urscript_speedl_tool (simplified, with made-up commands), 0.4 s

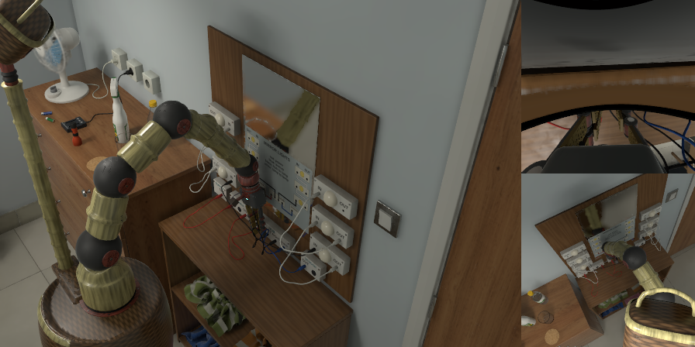R -6 1407 1517, 17 98 -12, 60 -20 -77, 24. Base. Camera 1513, 0 60 80, 100 0 0

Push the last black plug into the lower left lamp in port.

speedl(in_tool([-0.020, 0.002, -0.257, 0.00, 0.00, 0.00]), a=5)
rq_move(210)
set_base([0.000, 0.000, 0.000])
